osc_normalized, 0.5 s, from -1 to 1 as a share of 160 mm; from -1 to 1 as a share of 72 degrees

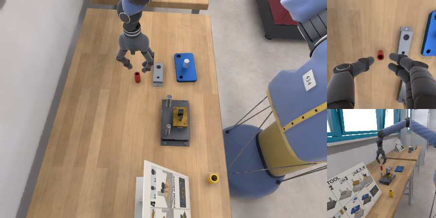R 752 -260 105, -1 0 -100, -99 14 1, 38, tips 0 -31 176, 15 30 178, -15 30 178. Base. Camera 728 304 801, -8 -45 -89, -99 11 4

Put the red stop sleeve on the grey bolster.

[0.019, -0.023, -0.073, 0.000, 0.000, 0.000, 0.50, 0.000, 0.000, 0.000, 0.000, 0.000, 0.000, 0.000, 0.000, 0.000, 0.000, 0.000, 0.000]
